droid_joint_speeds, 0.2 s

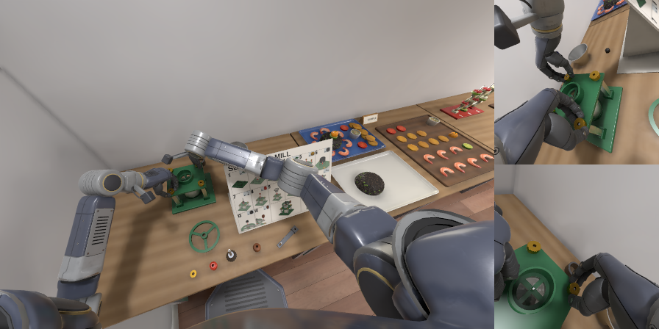R joints -7 61 -65 61 28 -67 43, 577 126 135, 0 1 -100, 94 35 0, 17, tips 12 29 124, 24 60 125, 6 62 125, -10 40 60, -21 40 54. L joints 70 34 -69 105 50 -80 -23, 462 226 135, 0 0 -100, -80 59 0, 16, tips 21 -31 124, 24 -61 125, 5 -61 124, -10 -40 60, -21 -39 55. Torso joints 697. Base. Camera 107 -11 692, 61 -10 -79, -17 -99 0

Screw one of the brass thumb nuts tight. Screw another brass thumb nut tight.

[-0.64, 0.12, 0.20, -0.49, -0.70, -0.88, 1.71, 0.98, 0.005, -0.001, 0.001, 0.000, 0.000, 0.000, 0.000, 0.000, 0.000, 0.000, 0.005, -0.008, -0.003, -0.001, -0.011, -0.38, 0.60, 0.18, -0.76, 1.31, -0.32, -1.71, 0.99, -0.008, 0.003, 0.004, 0.000, 0.000, 0.000, 0.000, 0.000, 0.000, 0.000, -0.004, -0.007, -0.002, -0.005, -0.006, 0.000, 0.000, 0.000, 0.00]
